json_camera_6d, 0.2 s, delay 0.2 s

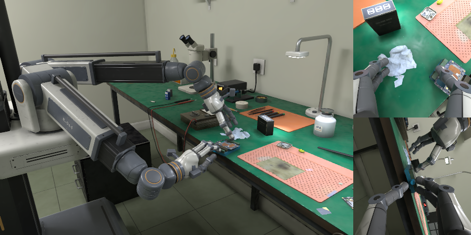R 116 113 845, 75 -25 61, 10 -87 -49, 14, tips 0 -16 145, 12 15 146, -12 15 147. L 197 41 955, 55 81 19, -22 36 -90, 98, tips 0 58 146, 12 -56 147, -12 -56 147. Camera 409, -4 -94 -34
{"right": {"position": [0.116, 0.113, 0.845], "rotation": [-0.647, -0.430, 0.629, 0.105, -0.868, -0.485], "gripper": 0.014, "thumb": [0.000, -0.016, 0.145], "index": [0.012, 0.015, 0.146], "middle": [-0.012, 0.015, 0.147]}, "left": {"position": [0.197, 0.041, 0.955], "rotation": [0.803, -0.456, -0.383, -0.225, 0.364, -0.904], "gripper": 0.098, "thumb": [0.000, 0.058, 0.146], "index": [0.012, -0.056, 0.147], "middle": [-0.012, -0.056, 0.147]}}

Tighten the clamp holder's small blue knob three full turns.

{"right": {"position": [0.115, 0.108, 0.844], "rotation": [-0.471, 0.430, 0.770, -0.454, -0.867, 0.207], "gripper": 0.014, "thumb": [0.000, -0.016, 0.145], "index": [0.012, 0.014, 0.146], "middle": [-0.012, 0.015, 0.146]}, "left": {"position": [0.197, 0.046, 0.957], "rotation": [0.805, -0.446, -0.392, -0.224, 0.382, -0.896], "gripper": 0.096, "thumb": [0.000, 0.057, 0.146], "index": [0.012, -0.057, 0.147], "middle": [-0.012, -0.057, 0.147]}}
